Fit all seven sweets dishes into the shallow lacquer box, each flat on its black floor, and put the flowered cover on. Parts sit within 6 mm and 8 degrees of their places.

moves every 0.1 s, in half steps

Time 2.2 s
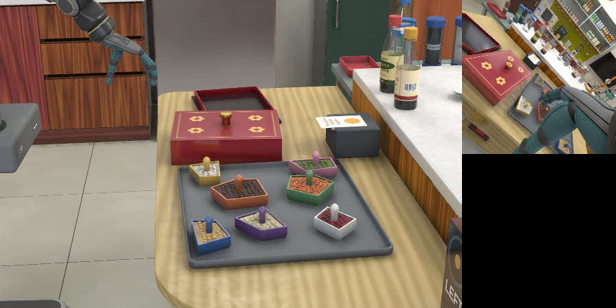C522 R442623662500600500600500501081t513490603i520589604m505590605e345553683

hold
hold
Ri501500500
Rm501500500
Ri502500500m502500500
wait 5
B503498500
B511493502
B522486503
B533479505
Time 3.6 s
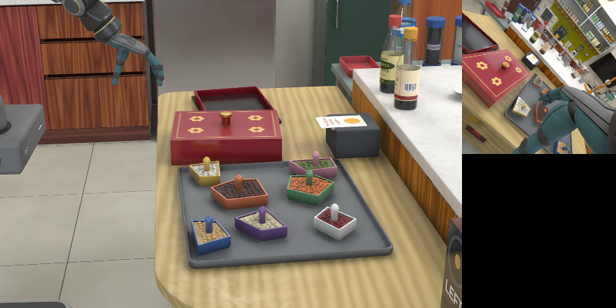C522 R447623659500600500600500501081t513490603i520589604m505590605e349553680

B543473506
B550468507
B555465508
R502500498 B557464508
B556464508
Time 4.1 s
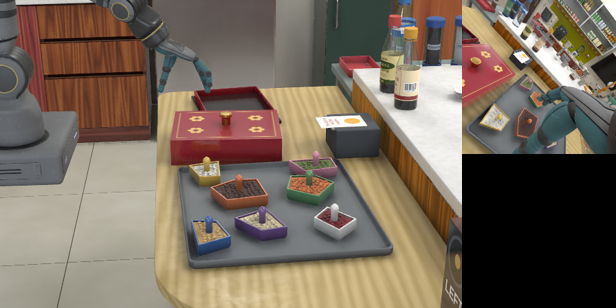C522 R475623646500600500600500504081t513490603i520589604m505590605e374553665

B553466508
B548469508
B541474506
B531480504
B520487503
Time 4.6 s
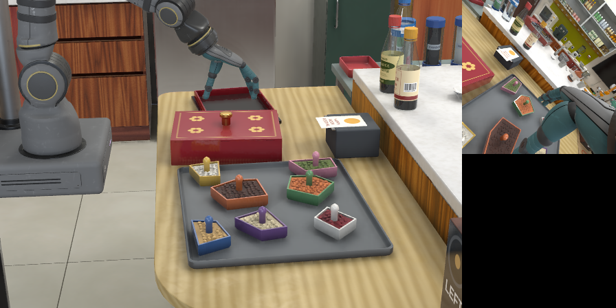C522 R498623635500600500600500506081t513490603i520589604m505590605e398553652

hold
hold
hold
hold
hold
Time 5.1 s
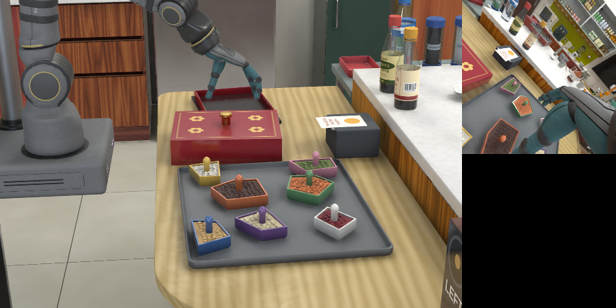C522 R498623635500600500600500506081t513490603i520589604m505590605e400553651

R510508500t500502501i500495501m500497500
R520516499t500508501i500489501m500492500
R540534498t500512501i500486501m500488500
R560550495500498500500t500512501i500488500m500488500
R582570496i500489500m500488500
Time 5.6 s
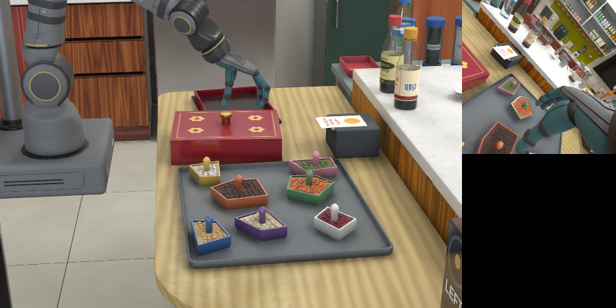C522 R505628635500600500600500507061t513502606i520573606m505577605e407554651

R600582493t500506499i500491500m500488500
R610590495500498500500t500503498i500496500m500495500
R612594493t500506499i500497500m500495500
R608592495t500502500i500497500
R602588495500498498500t501514499i500491499m500491498
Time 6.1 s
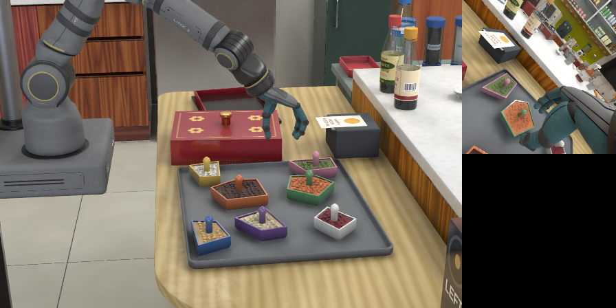C522 R527647634499600500600501508046t513508605i520565606m505567605e433563651

R590574496t500503500i500499500m500498500
R574562497500498498500t500505500i500499500m500497500
R552544498t499499500i500504500m500503501
R534528498
R518514499t500499500m500502500
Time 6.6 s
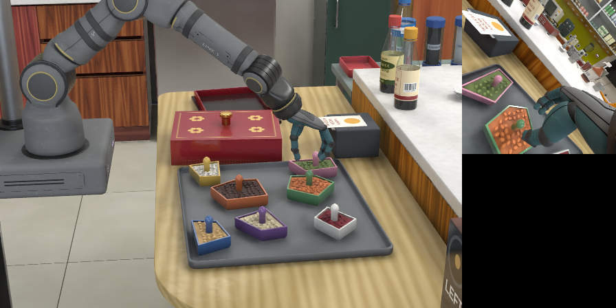C522 R540658633499600500600501509039t513514604i520565605m505565605e447575649

hold
hold
hold
R500514500t500503500i500497500m500497500
R500530502t500505500i500495500m500495500
R498546502t500505500
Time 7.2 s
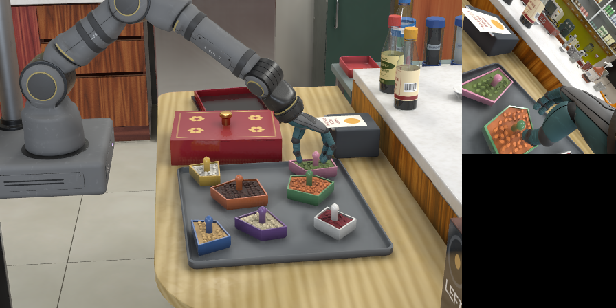C522 R540660634500600500600500509036t513515605i520563605m505563605e448577649

R498552500t500505500i500495500m500495500
R498550500t500504500i500495500m500495500
R500542500t500504500m500495500
R500526500t500504500i500495500m500495500
Rt500504500i500495500m500495500
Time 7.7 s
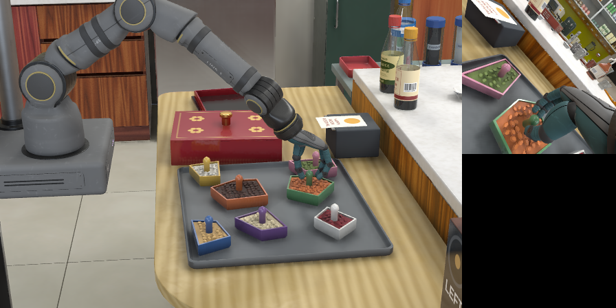C522 R540669634500600500600500509023t513521605i520556605m505556605e451580646

Rt500505500m500495500
Ri500495500m500495500
Rt500505500i500495500m500495500
Rt500505500i500495500m500495500
Rt500505500i500495500m500495500
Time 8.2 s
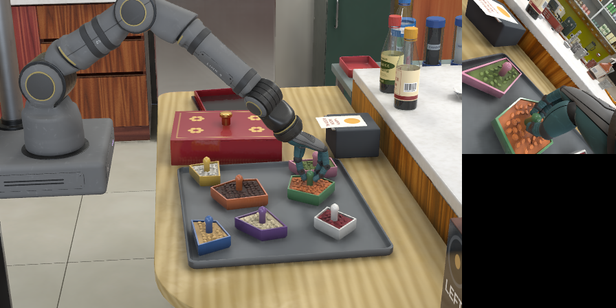C522 R540670634500600500600500509010t513527605i520549606m505549605e451580646

Rt499500500i500499500m500495500
Rt500504499i500498499m500499499
Rt500509497i499497498m500498498
Rt501510497
Ri499496499
Rm500497499
